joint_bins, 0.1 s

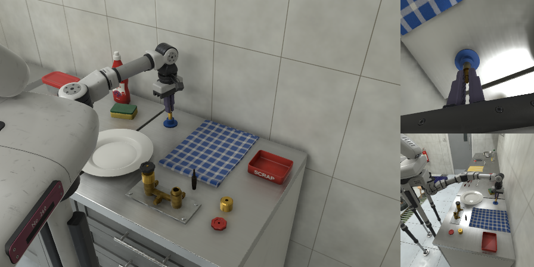R joints -15 99 88 55 83 96 -99, 886 -151 71, 0 -1 -100, -85 53 -1, 7. Torso joints 579. Base. Camera -333 -499 841, 80 15 -57, 19 -98 1

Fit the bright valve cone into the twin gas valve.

129 131 127 126 126 131 129 0 128 128 128 128
